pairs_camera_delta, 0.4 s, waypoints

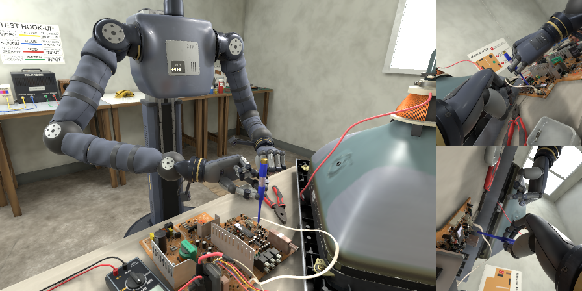R 92 111 578, 69 44 -58, 73 -37 58, 11, tips 14 36 123, 24 61 125, 6 64 124, -10 43 56, -22 42 51. L 133 104 690, -2 90 -43, -1 43 90, 0, tips 21 -44 80, 18 -47 124, 6 -44 75, -10 -40 66, -22 -39 60. Base. Camera 1108, 2 -94 -34

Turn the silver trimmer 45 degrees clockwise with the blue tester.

R: position x=-1 y=+5 z=+1 rotation rx=-0.1 ry=+0.0 rz=+0.2 grip=-11 thumb thumb_x=+2 thumb_y=+12 thumb_z=-4 index index_x=-2 index_y=-8 index_z=-3 middle middle_x=+0 middle_y=-5 middle_z=-2 ring ring_x=+0 ring_y=+0 ring_z=+0 little little_x=+1 little_y=+0 little_z=+1 | L: position x=+0 y=-1 z=+1 rotation rx=+0.3 ry=-0.2 rz=-0.2 grip=+1 thumb thumb_x=+0 thumb_y=+0 thumb_z=+0 index index_x=+0 index_y=+0 index_z=+0 middle middle_x=+0 middle_y=+1 middle_z=+0 ring ring_x=+0 ring_y=+0 ring_z=+0 little little_x=+0 little_y=+0 little_z=+0 | base forward=+0 left=+0 turn_left=+0.0
